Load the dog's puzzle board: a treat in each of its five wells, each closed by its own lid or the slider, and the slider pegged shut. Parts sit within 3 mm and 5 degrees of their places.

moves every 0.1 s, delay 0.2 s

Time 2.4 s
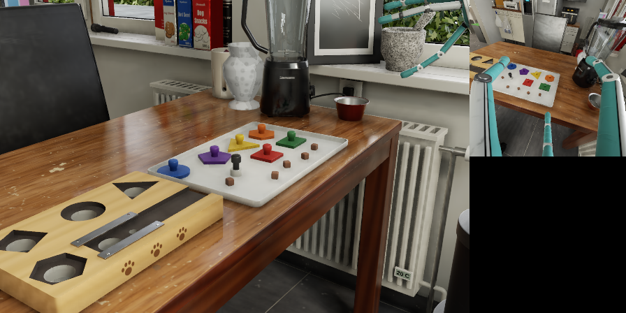C520 R588532534414537534548538579175t500405700i582547700m418547700e652538425

R484510500505503488500t500511500i491494500m510495500
R481512500505503486500t500511500i491495500m510495500
R479513500505504485500t500511500i490495500m509495500
R479514500505503484500t500511500i490495500m509494500
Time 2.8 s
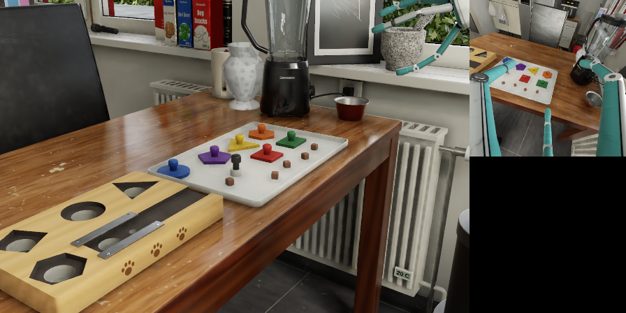C520 R584536534420545539554528579146t500421700i569539700m432540700e653538424

R478515500504503484500t500511500i491494500m509494500
R478516501503503484500t500511500i491494500m509494500
R477516501503503484500t500511500i490494500m510495500
R477517502502502483500t500511500i490495500m510495500e499497519
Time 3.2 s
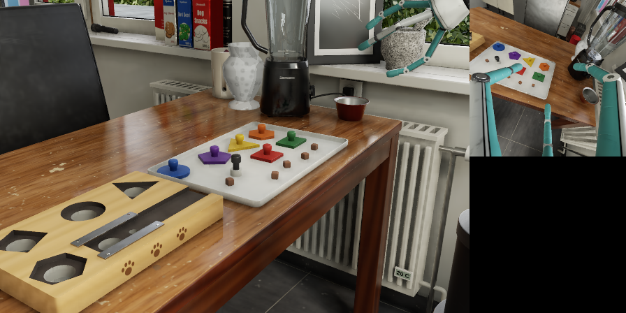C520 R578542535430557544561515578117t500436700i556532700m443532700e655537426

R476517502502501483500t500511500i490495500m510494500e497497524
R476518502501501483500t500511500i490494500m510494500e495497528
R476519502500501483500t500512500i490494500m510494500e494496531
R476520502499500483500t500512500i490494500m510494500e492496535
